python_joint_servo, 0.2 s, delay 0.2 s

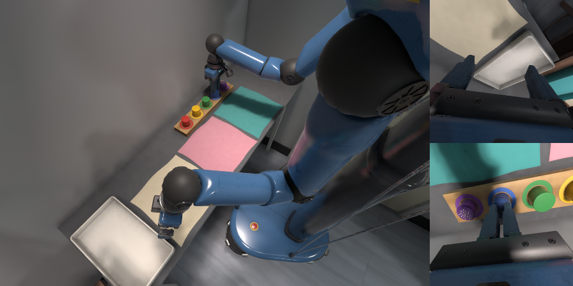R joints -8 21 80 0 -101 8, 561 -146 74, 1 0 -100, 0 100 0, 13. L joints 47 -12 133 4 -103 -12, 311 444 158, 27 19 -95, -56 83 0, 94. Torso joints 713. Base. Camera 107 490 748, 33 -46 -83, -82 -58 -1
right.servo_j([-0.145, 0.372, 1.392, -0.001, -1.758, 0.143])
right.gripper.move(0.013)
left.servo_j([0.829, -0.201, 2.324, 0.073, -1.798, -0.202])
left.gripper.move(0.094)
torso.move(0.713)
base.move(0.000, 0.000, 0.000)

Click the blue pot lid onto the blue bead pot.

right.servo_j([-0.143, 0.370, 1.353, 0.000, -1.723, 0.141])
left.servo_j([0.820, -0.197, 2.320, 0.068, -1.799, -0.196])
